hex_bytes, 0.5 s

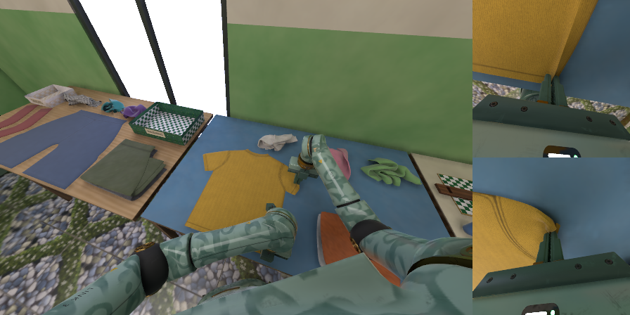R 265 583 378, 1 100 -1, 95 -1 -32, 2. L 93 584 114, -1 100 -1, 94 1 -33, 4. Base. Head -14 49. Camera 1378, 0 75 66, 100 0 0

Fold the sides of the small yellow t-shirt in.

80472E621806826804F868057B174B7EA8087E9F99800800800800800
